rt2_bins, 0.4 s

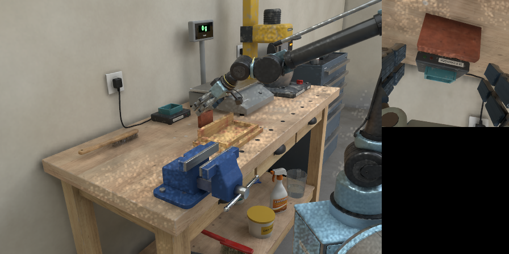R 615 503 78, 49 51 -71, -72 69 0, 113. Camera -641 702 459, 93 -10 -34, -13 -99 -5

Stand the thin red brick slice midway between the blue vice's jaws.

0 132 132 124 128 128 128 15
